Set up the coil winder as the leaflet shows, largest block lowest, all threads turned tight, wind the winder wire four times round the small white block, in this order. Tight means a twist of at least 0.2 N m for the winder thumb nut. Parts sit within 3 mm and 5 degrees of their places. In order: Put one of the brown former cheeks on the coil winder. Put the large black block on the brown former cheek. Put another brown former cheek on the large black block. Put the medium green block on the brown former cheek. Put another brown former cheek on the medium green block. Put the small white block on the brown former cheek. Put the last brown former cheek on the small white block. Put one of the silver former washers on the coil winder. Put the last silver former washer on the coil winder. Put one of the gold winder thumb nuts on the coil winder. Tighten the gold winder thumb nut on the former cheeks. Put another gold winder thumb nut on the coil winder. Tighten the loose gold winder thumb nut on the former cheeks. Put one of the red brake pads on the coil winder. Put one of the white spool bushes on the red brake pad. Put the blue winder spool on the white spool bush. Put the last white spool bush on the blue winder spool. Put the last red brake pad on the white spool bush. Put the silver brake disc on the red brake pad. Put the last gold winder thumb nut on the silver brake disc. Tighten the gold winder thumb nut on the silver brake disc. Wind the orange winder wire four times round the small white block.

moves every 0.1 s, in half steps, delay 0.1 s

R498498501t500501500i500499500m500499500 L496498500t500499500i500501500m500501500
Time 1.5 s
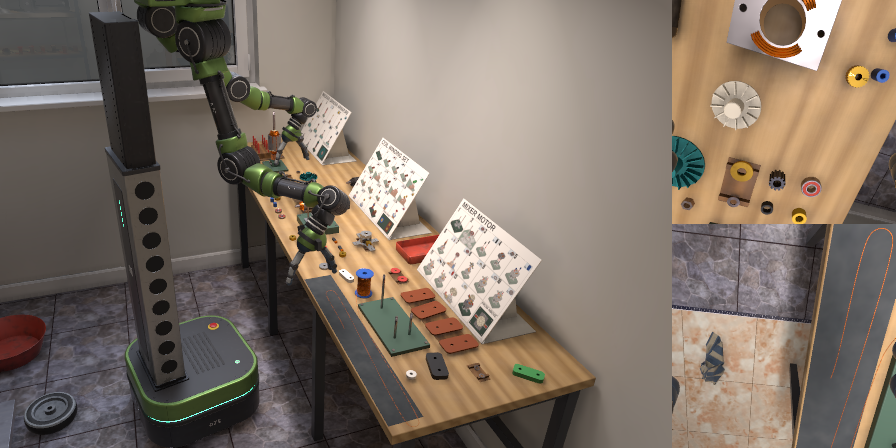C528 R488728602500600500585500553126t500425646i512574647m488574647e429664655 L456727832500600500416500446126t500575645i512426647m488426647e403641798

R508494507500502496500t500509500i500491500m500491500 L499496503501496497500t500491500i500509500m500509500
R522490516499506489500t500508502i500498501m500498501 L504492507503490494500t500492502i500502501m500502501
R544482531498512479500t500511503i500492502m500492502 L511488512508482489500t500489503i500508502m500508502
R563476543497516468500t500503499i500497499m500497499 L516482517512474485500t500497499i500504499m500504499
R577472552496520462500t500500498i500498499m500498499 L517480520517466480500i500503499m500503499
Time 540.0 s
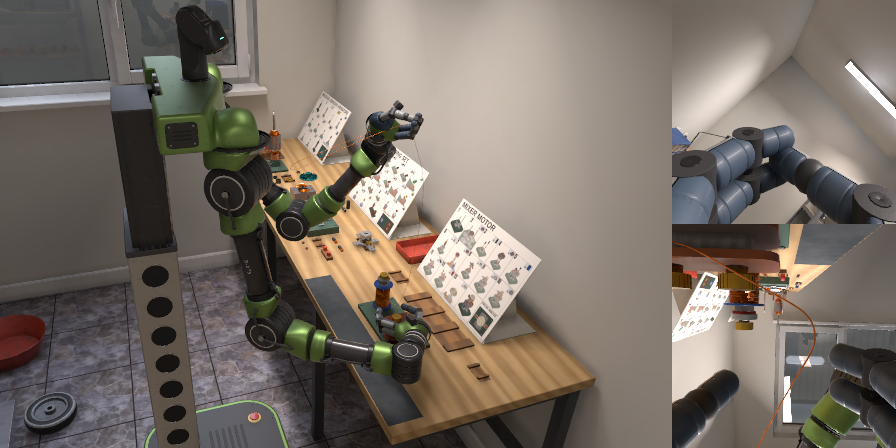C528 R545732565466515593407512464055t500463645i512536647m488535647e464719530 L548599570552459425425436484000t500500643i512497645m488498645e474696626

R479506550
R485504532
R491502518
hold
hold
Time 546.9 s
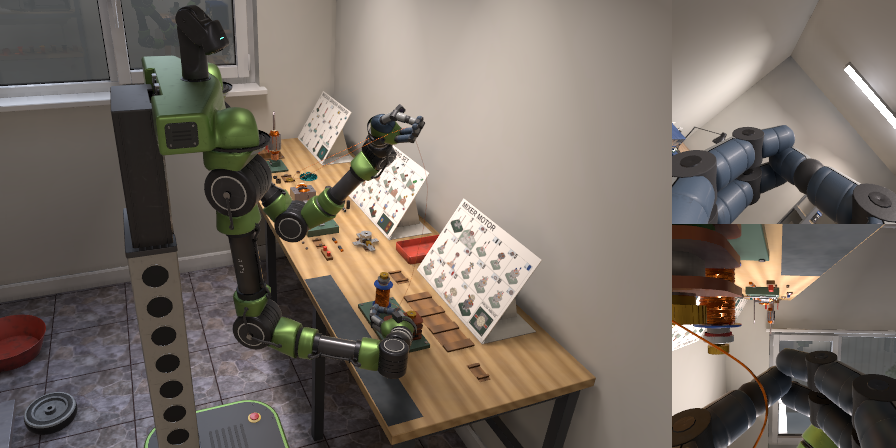C528 R536738570463519591409511461000t500496645i512504646m488504646e457720532 L549600568551459425428432489000t500500643i512497645m488498645e473696625

R450552470488490502500 L505512484489506513500
R453554475486490503500t500510495i500492496m500492496 L505514484489508513500
R449552484484488504500t500517490i500486493m500486493 L505514484487508514500
R445546495484488504500t500520487i500483491m500483491 L505514484487508514500
R445534506486488503500t500519489 L505514484487508514500
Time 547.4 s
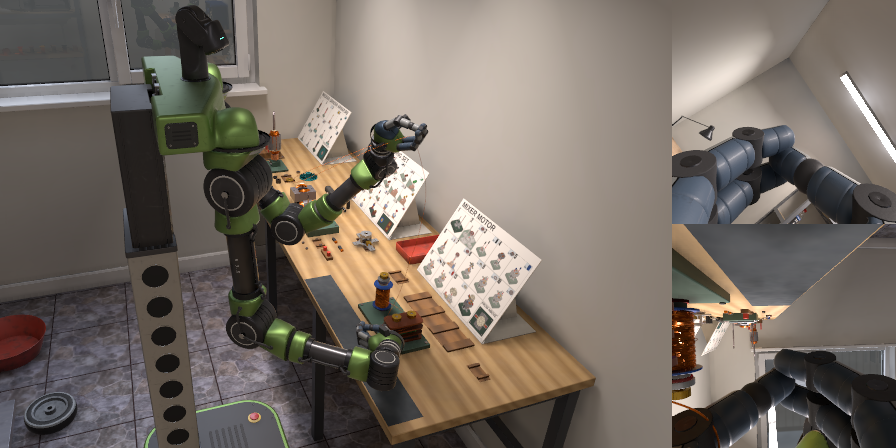C528 R526749565457526586411506454000t500498643i512503645m488503646e453720533 L551603565551457425434424498000t500500643i512497645m488498645e471698623

R452522512488490504500t500517490m500485492 L502512487489506510500
R467512510492492502500t500517490 L501506493
L498502496497502504500
R492500502
hold
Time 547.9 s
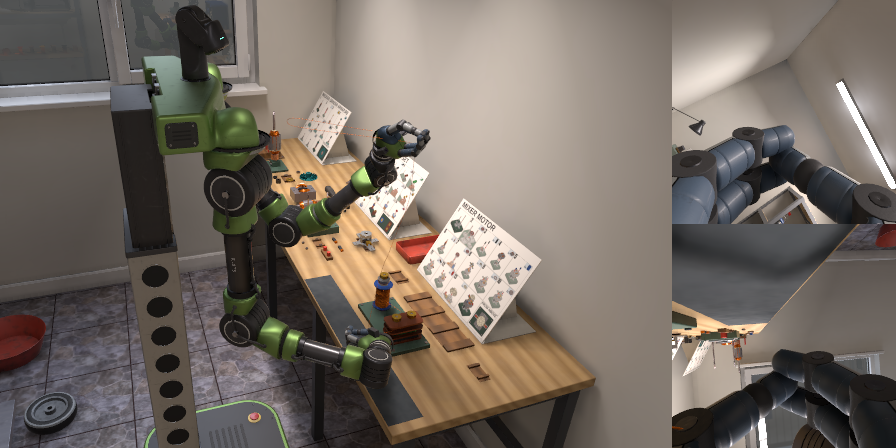C528 R519753566452531582414501449000t500499643i512502645m488502645e449720534 L552605563551456426439421505000t500500643i512497645m488498645e470698621

L496498502
hold
hold
hold
L495496503
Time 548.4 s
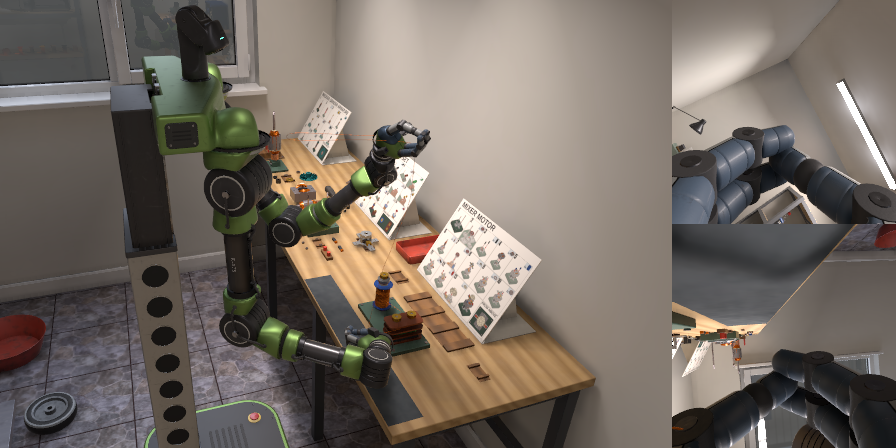C528 R519753566452531582414501449000t500499643i512502645m488502645e448720534 L552605563551457426440421505000t500500643i512497645m488498645e470698621

hold
hold
hold
hold
hold
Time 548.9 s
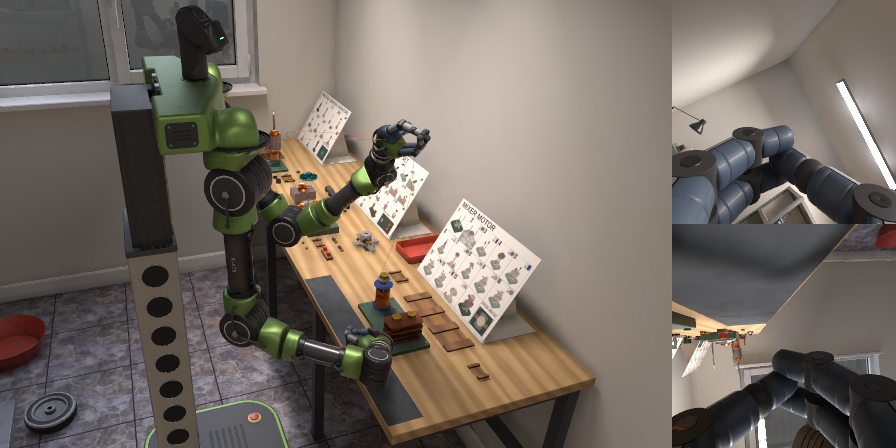C528 R519753566452531582414501449000t500499643i512502645m488502645e448720534 L552605563551457426439421505000t500500643i512497645m488498645e470698621

hold
hold
hold
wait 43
R494500514497498499500 L494498510
R490500528496494500500 L490498519
